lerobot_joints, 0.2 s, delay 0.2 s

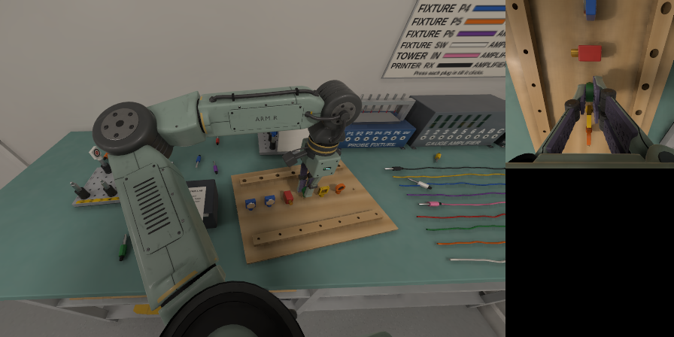R joints -25 109 73 122 -114 -94 -9, 512 -247 52, 0 0 -100, 100 -3 0, 9. Torso joints 569. Base. Camera 235 -20 452, 69 -18 -70, -25 -97 0
{"j1.pos": -24.7, "j2.pos": 108.6, "j3.pos": 73.3, "j4.pos": 122.0, "j5.pos": -114.5, "j6.pos": -93.6, "j7.pos": -9.2, "grip.pos": 8, "t1.pos": 568.9, "forward.pos": 0.0, "left.pos": 0.0, "turn_left.pos": 0.0}

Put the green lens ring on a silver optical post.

{"j1.pos": -34.4, "j2.pos": 111.3, "j3.pos": 66.4, "j4.pos": 119.3, "j5.pos": -120.1, "j6.pos": -98.5, "j7.pos": -12.2, "grip.pos": 0, "t1.pos": 570.2, "forward.pos": -0.2, "left.pos": 0.0, "turn_left.pos": 0.0}
